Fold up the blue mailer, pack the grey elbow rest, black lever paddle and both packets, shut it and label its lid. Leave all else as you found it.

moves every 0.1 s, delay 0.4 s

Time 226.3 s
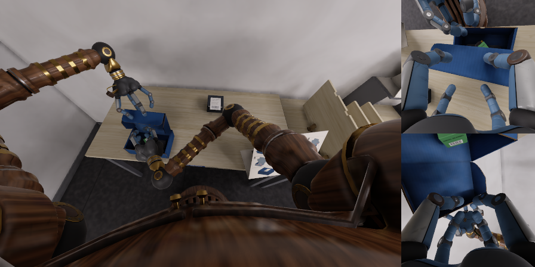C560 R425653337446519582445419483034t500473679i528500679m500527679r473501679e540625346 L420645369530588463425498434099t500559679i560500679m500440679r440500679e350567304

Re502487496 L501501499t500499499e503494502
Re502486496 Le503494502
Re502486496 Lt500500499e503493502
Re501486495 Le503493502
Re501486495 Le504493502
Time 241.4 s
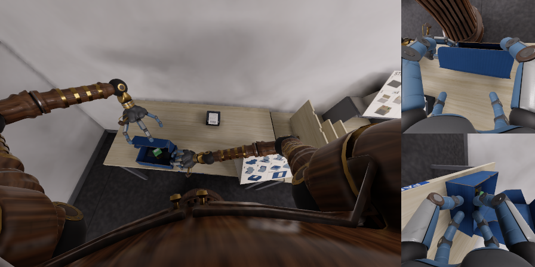C560 R454733329415552513474439575036t500472679i527501679m501527679r473500679e604645316 L418676353525588460422494437180t500600679i599500679m500401679r400500679e348573301

L501504500t500495500i488500500m500512500r511500500
L501504500501500500500t500495500i488500500m500512500r511500500
L500504500501499499500t500494500i488500500m500512500r511500500
L500504499t500492500i488500500m500512500r511500500
Ri496487498 L500504499t500491500i488500500m500512500r512500500
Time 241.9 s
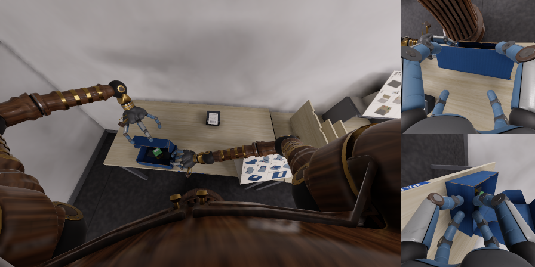C560 R454733330415552513474439575036t500472679i527500679m500527679r473500679e604645316 L418678353527588461423495437156t500588679i586500679m500413679r412500679e347575300

L500505500501500500500t500491500i488500500m500512500r512500500
Ri496486498 L501505500t500491500i495500500m500505500r511500500
L501504499501499499500t500490500i495500500m500505500r505500500
L500503499t500488500m500503500r504500500
L500504498t500498499i495500499m500506499r505500499
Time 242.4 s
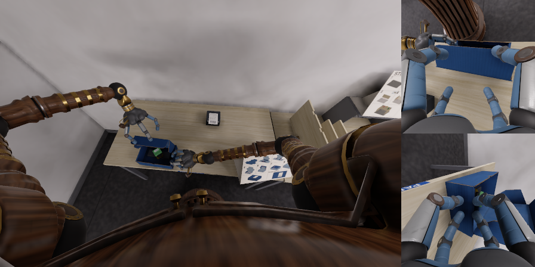C560 R454733330415552513474439575036t500472679i527500679m500527679r473500679e604645316 L417681353528588462423497436124t500577679i566500679m500433679r431500679e347577299

L500510493t500489498i481500496m500520496r520500496e500503499
L499515487t500480495i468500490m500532490r533500490
L498516482501500500500t500477495i470500491m500530490r530500490
Rm488492496 L498516480t500505503i515500504m500485504r485500504
L499516480t500516505
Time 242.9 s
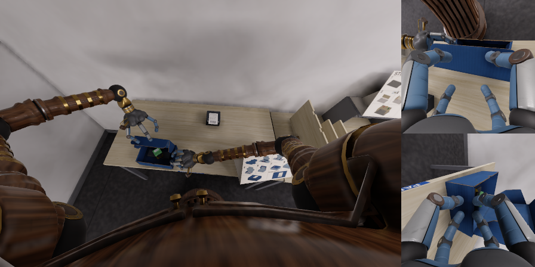C560 R454733330415552513474439575036t500472679i527500679m500527679r473500679e604645316 L417684353529588463424498435104t500563679i560500679m500440679r439500679e347579298

L498516480503500500500r472500507e494506487
L498515481509500499500t500509501r489500501
Ri497486498 L498513482514500498500t500505500
L500507489510500498500r499501500
L501502495t500501500i501500500r499502500
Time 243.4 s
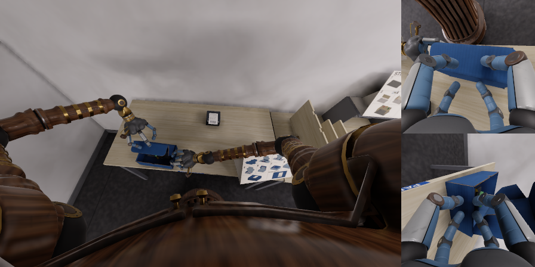C560 R454733330415552513474439575036t500472679i527500679m500527679r473500679e604645316 L416694343529589464424499435092t500558679i554500678m500446678r446500679e343583290

Lt500497499i496500499m500504499r504503500
Lt500491498i489500497m500511497r512503498
Lt500485497i482500496m500518495r519503496
Lt500486497i485500496m500515496r520502496
Lt500492499i496500499m500504499r511503498
